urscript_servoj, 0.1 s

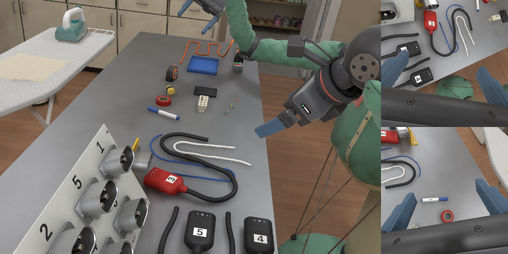R joints 63 54 -27 123 -98 85 -16, 700 -258 352, 58 50 -65, 81 -41 41, 94. L joints 42 73 0 122 -65 91 12, 562 410 366, 33 -59 -73, -65 -70 28, 107. Torso joints 540. Camera 769 970 652, -7 -86 -50, -100 3 9
servoj([1.0988, 0.9511, -0.4639, 2.1511, -1.7083, 1.4825, -0.2822]) # right
rq_move(37) # right
servoj([0.7287, 1.2742, 0.0017, 2.1372, -1.1379, 1.5891, 0.2069]) # left
rq_move(7) # left
set_torso([0.540])

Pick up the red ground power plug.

servoj([1.2217, 0.8694, -0.6314, 2.2004, -1.9222, 1.6568, -0.0512]) # right
rq_move(53) # right
servoj([0.7892, 1.2582, -0.0871, 2.0739, -1.0221, 1.6665, 0.2659]) # left
rq_move(14) # left
